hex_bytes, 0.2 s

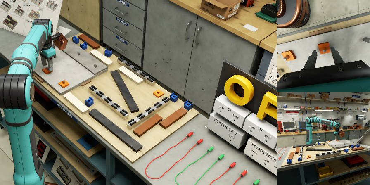R -397 1196 1531, 0 100 0, -70 0 72, 46. Camera 2119, 3 66 75, 100 -5 0

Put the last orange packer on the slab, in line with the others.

70D687774800800800947
